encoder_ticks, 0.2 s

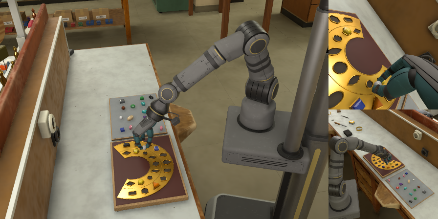R joints -69 21 -39 113 47 18 -41, 446 277 44, 0 -1 -100, 81 58 0, 3, tips 14 28 105, 13 49 106, 6 38 55. Torso joints 532. Base. Camera 154 1106 808, 20 -79 -57, -97 -23 -3
1268,2292,1601,3330,2579,2254,1587,3,14,28,105,13,49,106,6,38,55,532,0,0,2048

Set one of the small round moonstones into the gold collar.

1253,2295,1601,3333,2575,2247,1603,0,15,36,103,14,42,103,6,38,55,532,0,0,2048
